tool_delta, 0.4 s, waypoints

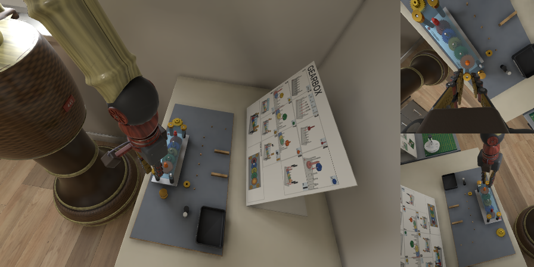R -98 508 223, -1 100 0, 72 0 -70, 20. Base. Camera 606, 5 82 57, 100 -6 0

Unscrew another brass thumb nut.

R500500500500501390497 B500500500
